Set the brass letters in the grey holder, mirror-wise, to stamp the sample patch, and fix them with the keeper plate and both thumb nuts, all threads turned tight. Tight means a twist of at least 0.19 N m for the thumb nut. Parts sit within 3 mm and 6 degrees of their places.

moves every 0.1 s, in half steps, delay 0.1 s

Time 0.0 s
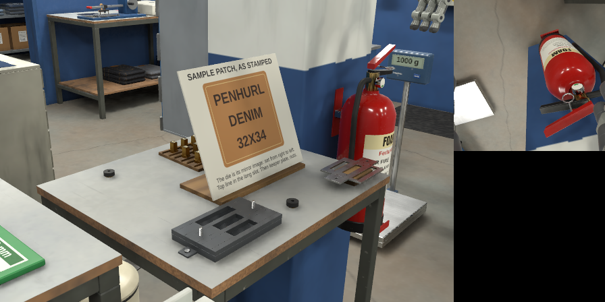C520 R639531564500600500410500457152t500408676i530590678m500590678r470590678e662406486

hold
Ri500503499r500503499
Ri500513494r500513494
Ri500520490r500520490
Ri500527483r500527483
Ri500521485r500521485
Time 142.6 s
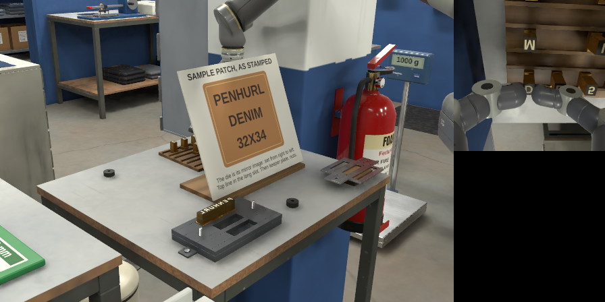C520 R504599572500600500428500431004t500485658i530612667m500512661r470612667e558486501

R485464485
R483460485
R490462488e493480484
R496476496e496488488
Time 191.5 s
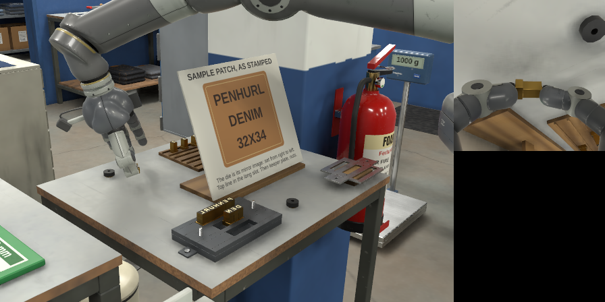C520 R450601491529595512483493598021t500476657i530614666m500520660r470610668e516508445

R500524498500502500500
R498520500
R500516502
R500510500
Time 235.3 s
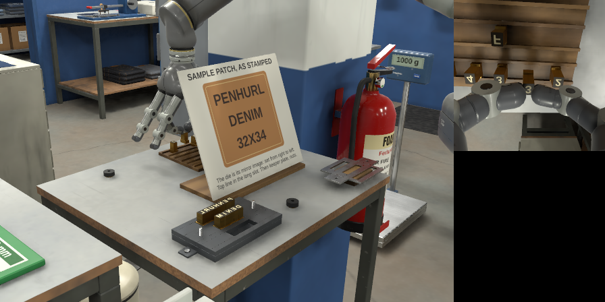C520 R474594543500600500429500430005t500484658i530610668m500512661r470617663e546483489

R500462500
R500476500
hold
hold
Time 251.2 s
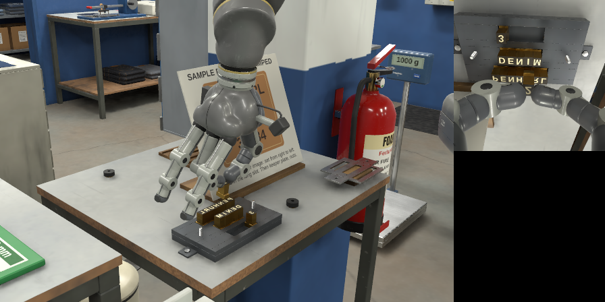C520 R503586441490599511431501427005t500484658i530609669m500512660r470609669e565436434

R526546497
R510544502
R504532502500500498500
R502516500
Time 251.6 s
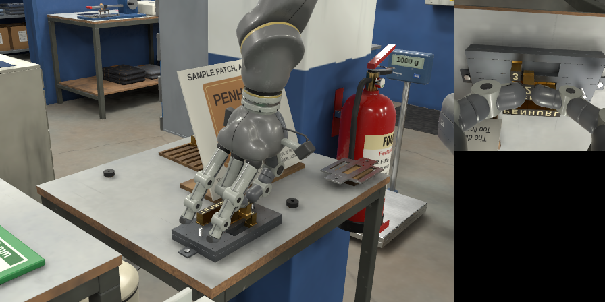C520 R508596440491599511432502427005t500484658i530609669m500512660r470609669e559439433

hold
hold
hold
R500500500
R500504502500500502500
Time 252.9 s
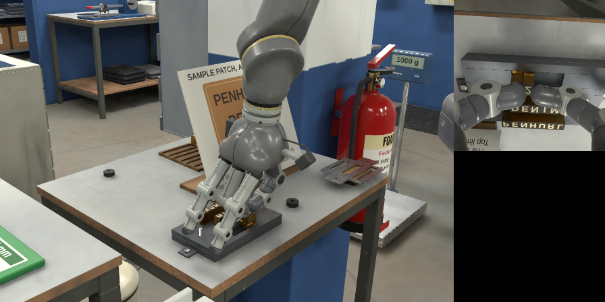C520 R509599440493599508432501427005t500484658i530609669m500512660r470609669e556441437

R498502506490500490500
R498500502
R500500500498500498500
hold
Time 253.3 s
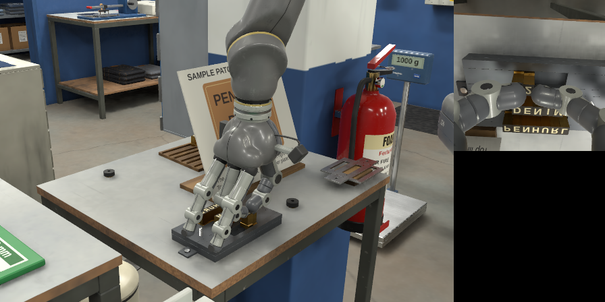C520 R509600441498600503432501427005t500484658i530609669m500512660r470609669e556443443

hold
Rt500501500m500498499
Rt500500501m500499500
Rt500498500m500502500
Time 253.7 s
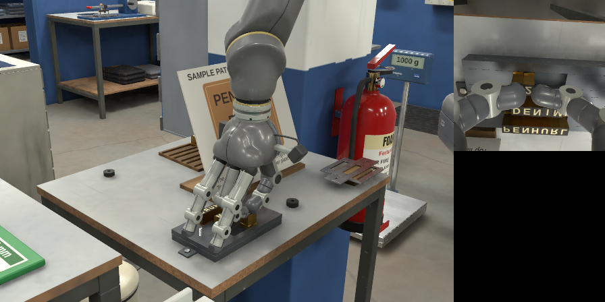C520 R509600441498600503432501427005t500484658i530609669m500512660r470609669e556443443

Rt500497500m500503500
Rt500495500m500505500
hold
Rt500497500
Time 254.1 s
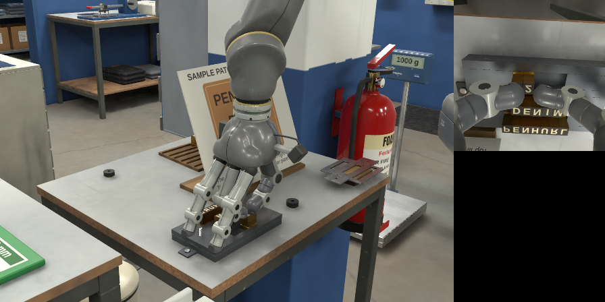C520 R509599441498600503432501427011t500481658i530609669m500516660r470609669e556443443

Rt500497500
Rt500498500
R500496500t500501500i500507495m500501500r500507495
R496484502t500501500i500511492r500511492
R488468504500502500500i500512491r500511492
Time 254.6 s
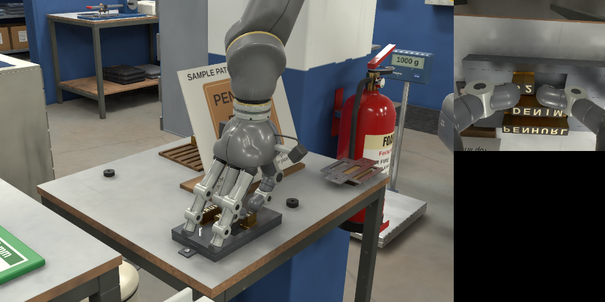C520 R509599441498600503432501427015t500479658i530612667m500518660r470612666e557442443

R468466509500508500500i500509493r500509494
R441476516500516500500i500506495r500506495
R415490525500524500500
R403500531500528500500
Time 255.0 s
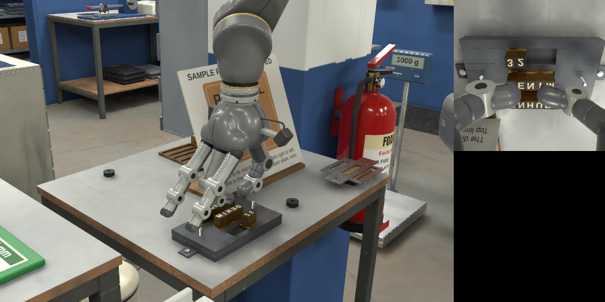C520 R499592444498600503426501433015t500479658i530623658m500518660r470623658e555443444

R401504536500530500500i500501499r500501499
R401504542498530500500
R404506547498528500500
R406506555500528502500
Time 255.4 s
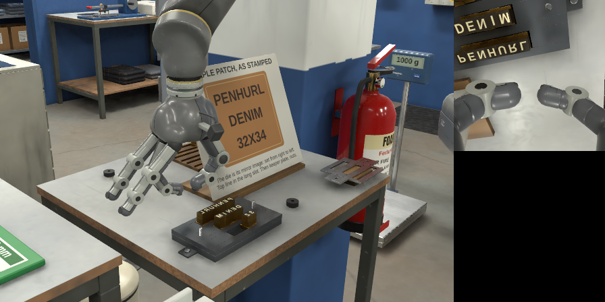C520 R477593453500600502412501452015t500480658i530624657m500518660r470624657e544454448

R414504563500528502500
R427504573500528502500
R443502588500528502500
R461502597500528502500
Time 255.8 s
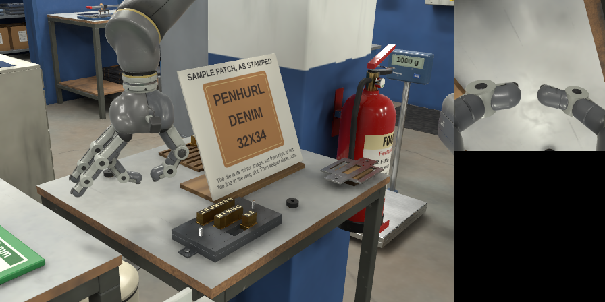C520 R459594468501600502404501473015t500480658i530625657m500518660r470624657e535466454

R486500605500530502500
R508500604500530502500
R528498603500528502500
R543498597500528502500
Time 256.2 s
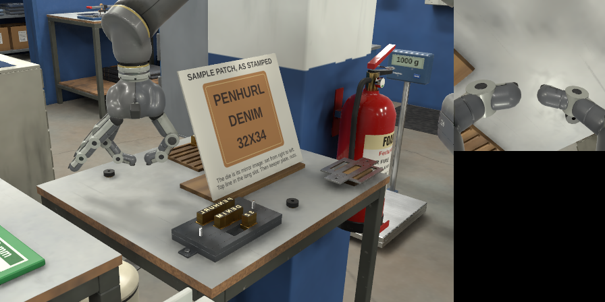C520 R458595491501600501400501495015t500480658i530625657m500518660r470624657e535472463

R553496592500528502500
R561496590500530500500
R565496586500530500500
R569494582500528500500
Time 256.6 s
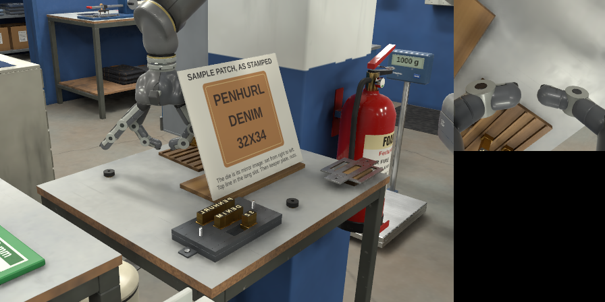C520 R470594512501600501402500518015t500480658i530625657m500518660r470624657e542469471

R573494579500528500500
R575494577500528500500
R577492575500530500500
R577492573500530500500
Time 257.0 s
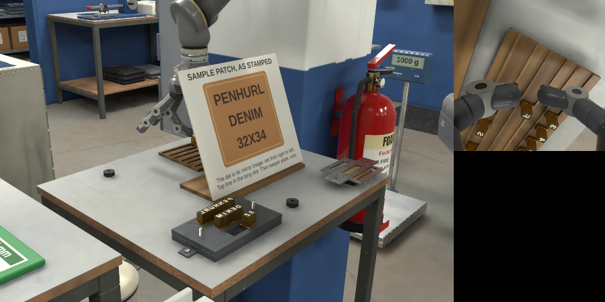C520 R487593530500600501408500540015t500480658i530625657m500518660r470624657e549466478

R581494573500528500500
R581494573500528500500
R578496567500528500500
R574500561500526500500
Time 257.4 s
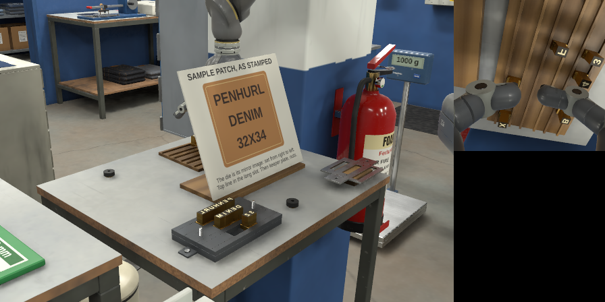C520 R505591546500600500419500559015t500480658i530625657m500518660r470624657e557464484

R564510550500522500500
R553524536500516500500e521508529
R537530521500510500500
R522530511
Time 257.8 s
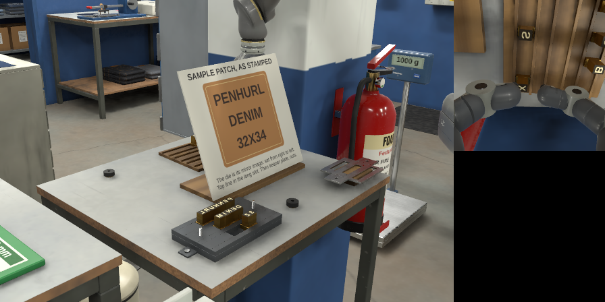C520 R518595555500600500429500571015t500480658i530625657m500518660r470624657e561465490

R510524502500502500500
R504510500
hold
hold
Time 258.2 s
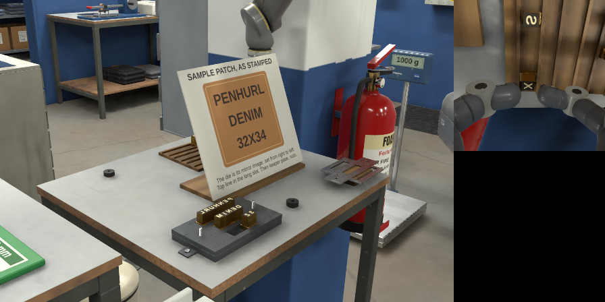C520 R520599556500600500431500572015t500480658i530625657m500518660r470624657e561467492

hold
R500508500
R500514500
R500514500
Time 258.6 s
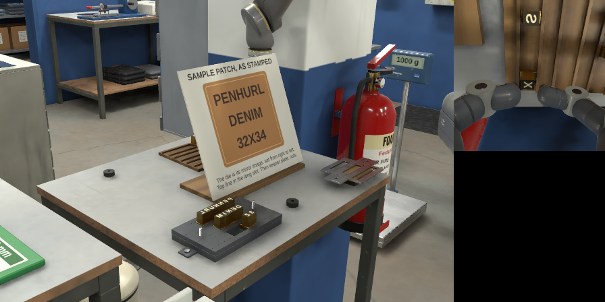C520 R520600556500600500431500572015t500480658i530625657m500518660r470624657e561468492

R500508500
R502504500
hold
hold
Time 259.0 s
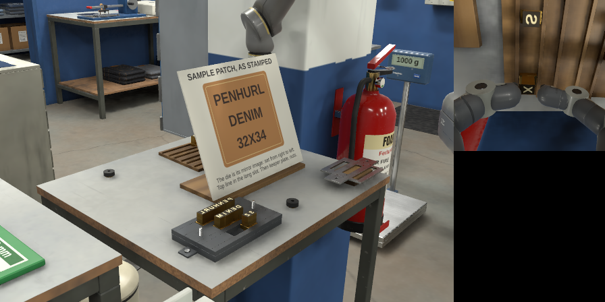C520 R521601556500600500431500572015t500480658i530625657m500518660r470624657e561468492

hold
Rt500505500m500494500
hold
Rt500505500m500494500
Rt500504500m500494499
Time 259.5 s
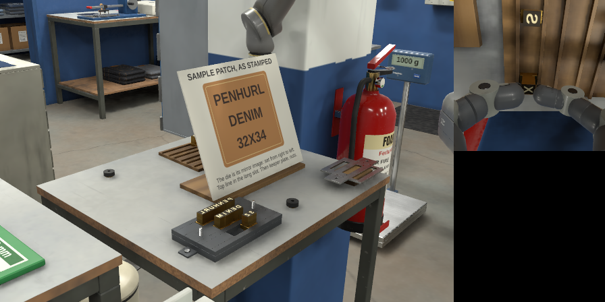C520 R520601556500600500431500572007t500483658i530625657m500513661r470624657e561468492

Rt500500499m500497498
Rt500500498i500495504m500496497r500496504
Ri500493506r500494505
Ri500492506m500498498r500493506
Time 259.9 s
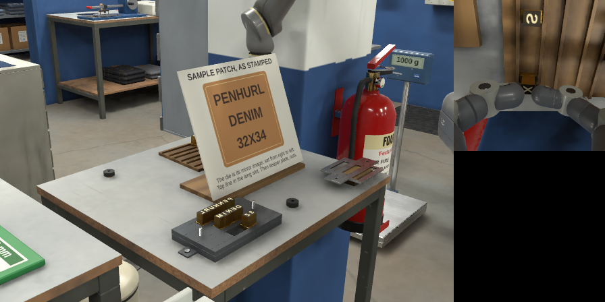C520 R521601556500600500431500572007t500482658i530621660m500512660r470621660e561468492

Rt500502499i500492506m500498499r500493506
Ri500493505r500492505
Rr500496503
R500498498
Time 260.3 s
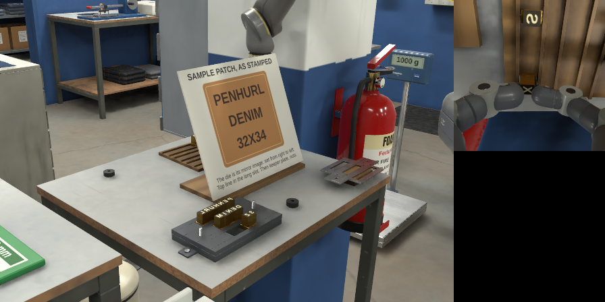C520 R521601556500600500431500572007t500482658i530612666m500512660r470612667e561468492

R500496498i500498501m500497499r500498501
R500496500
R500492500
R500484500
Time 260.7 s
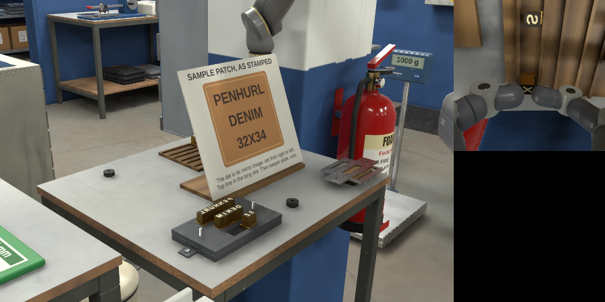C520 R520600556500600500431500572007t500482658i530610668m500512660r470610668e561468492

R494474498
R486466497
R482460499
R486460500
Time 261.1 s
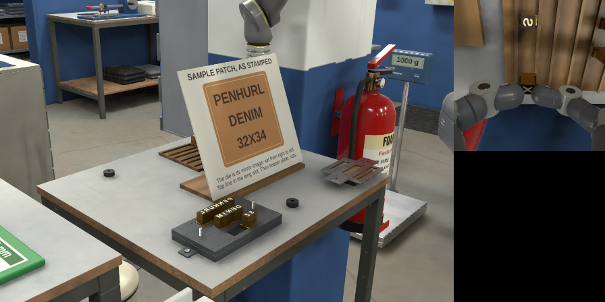C520 R518593556500600500431500572007t500482658i530610668m500512660r470610668e561465490

R494470504
R498486502
R500496500
hold
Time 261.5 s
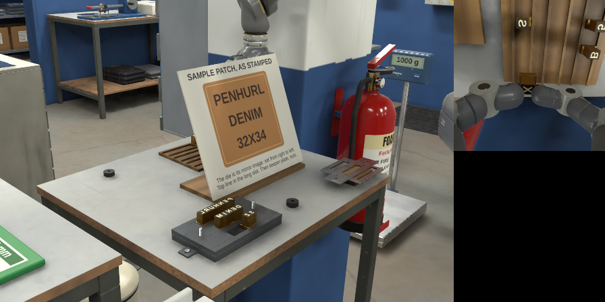C520 R517589556500600500431500572007t500482658i530610668m500512660r470610668e562463489

hold
R488488496t500503499i500500501
R470478489i500499501r500499501
R449482474502498500500i500498501m500496498r500498501
R434494458i500498501
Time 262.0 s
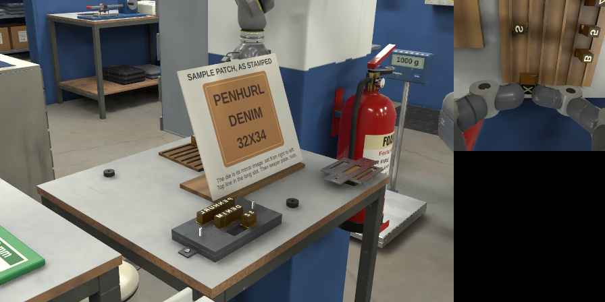C520 R513586555500600500430500572006t500483658i530610668m500512661r470610668e559463486

R424500447502500502500
R418504439
R418504435502498502500
R418506433502498502500
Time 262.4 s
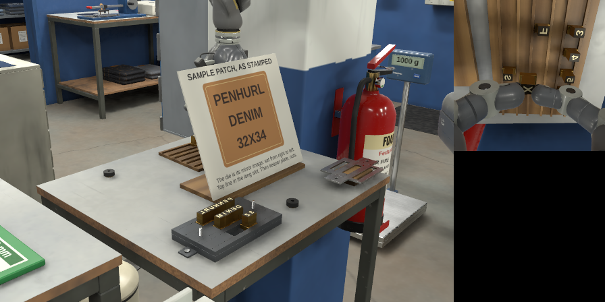C520 R495587543499600501430498571006t500483658i530609669m500512661r470608669e551464479

R420504433
R421504431502498504500
R423504427
R427504425
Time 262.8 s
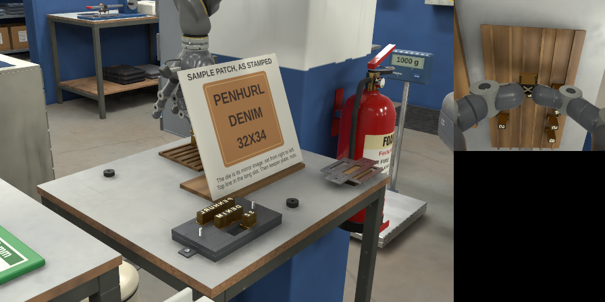C520 R477588527497600503429496570006t500483658i530609669m500512661r470608669e543467471

R431502422502500502500
R435502418502500504500
R441500412502498504500
R445500410
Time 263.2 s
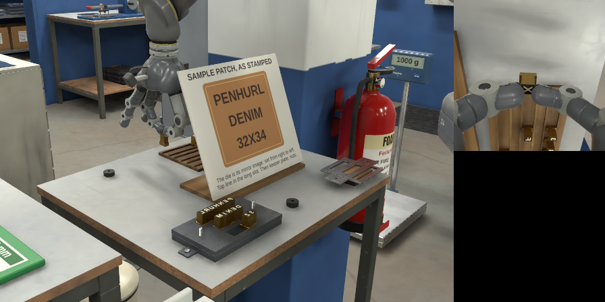C520 R462588510496600504429494570006t500483658i530609669m500512661r470608669e536468461

R453500408502498502500
R461500403
R476498399
R494498398502500502500
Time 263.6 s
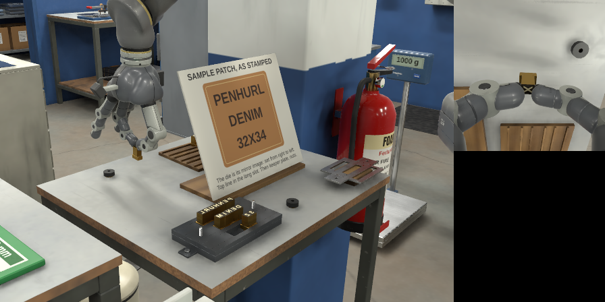C520 R452588489495600506428492569006t500483658i530609669m500512661r470608669e533467450

R516498399502498504500
R539496405
R559496418
R573494427500500502500
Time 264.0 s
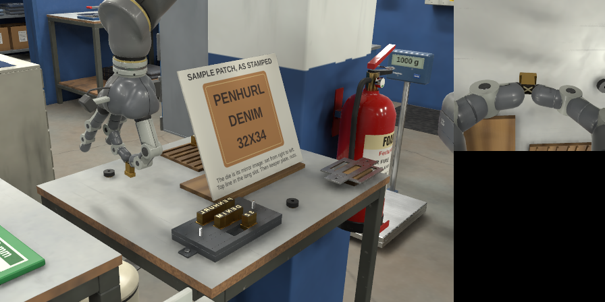C520 R457588467493599507428490569006t500483658i530609669m500512661r470608669e538457438

R584492435502500502500
R590490441502498500500
R590490447
R590490453500500500500
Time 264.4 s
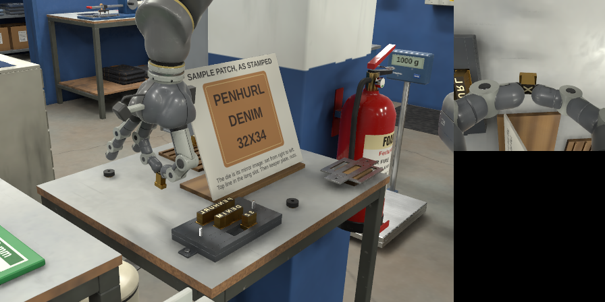C520 R476586452491599508428487568006t500483658i530609669m500512661r470608669e550445430

R594492455502500500500
R595498457502498500500
R587508461
R575518469
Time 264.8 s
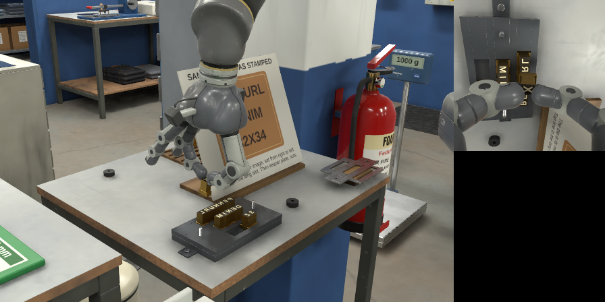C520 R496585442489599509427486567006t500483658i530609669m500512661r470608669e562437424

R551532480500500500500
R530544489
R514544498500500498500
R506534502
